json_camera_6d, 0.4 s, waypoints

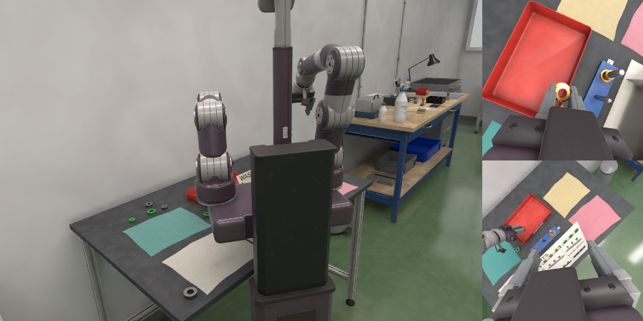R 223 -199 1375, -8 62 78, 98 -10 17, 94. L -64 71 1606, 25 63 73, 90 13 -42, 26. Base. Camera 761, -4 -94 -34
{"right": {"position": [0.223, -0.199, 1.375], "rotation": [-0.185, -0.782, 0.596, 0.980, -0.099, 0.173], "gripper": 0.094}, "left": {"position": [-0.064, 0.071, 1.606], "rotation": [0.357, -0.765, 0.536, 0.899, 0.126, -0.419], "gripper": 0.026}, "base": [0.000, 0.000, 0.000]}

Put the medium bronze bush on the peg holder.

{"right": {"position": [0.224, -0.199, 1.375], "rotation": [-0.185, -0.782, 0.595, 0.980, -0.099, 0.174], "gripper": 0.094}, "left": {"position": [0.053, 0.102, 1.552], "rotation": [0.623, -0.705, 0.340, 0.660, 0.240, -0.712], "gripper": 0.021}, "base": [0.000, 0.000, 0.000]}
